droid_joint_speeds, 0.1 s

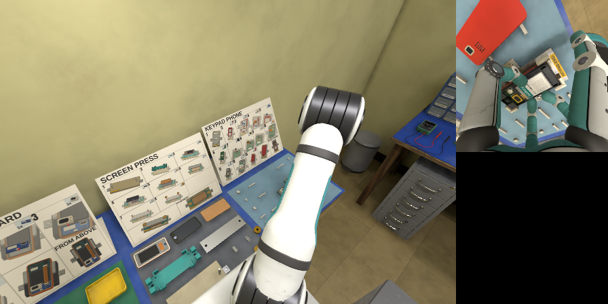R joints 63 41 109 0 29 -155, 289 -453 27, 1 -2 -100, -3 100 -2, 35, tips 0 -26 133, 93 -30 143, 15 20 132, -15 20 133, -93 -31 143. Torso joints 740. Base. Camera 7 135 850, 58 -43 -69, -60 -80 0

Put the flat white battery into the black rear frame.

[0.00, -0.01, 0.00, 0.00, 0.01, 0.00, 0.77, 0.000, -0.010, 0.005, 0.000, 0.000, 0.000, 0.005, 0.010, 0.000, 0.000, 0.010, 0.000, 0.000, 0.000, 0.000, 0.000, 0.000, 0.000, 0.00]
